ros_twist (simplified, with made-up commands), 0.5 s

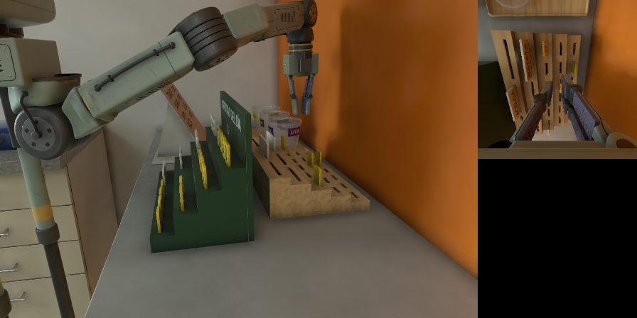R 812 194 193, 1 0 -100, 100 -1 1, 16. Base. Camera 504 -763 359, 13 95 -30, 99 -14 -4

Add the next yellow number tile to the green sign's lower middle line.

twist: {linear: {x: 0.046, y: 0.000, z: -0.100}, angular: {x: 0.00, y: 0.00, z: 0.00}}
gripper: {position: 0.016}
cmd_vel: {linear: {x: 0.000, y: 0.000}, angular: {z: 0.000}}
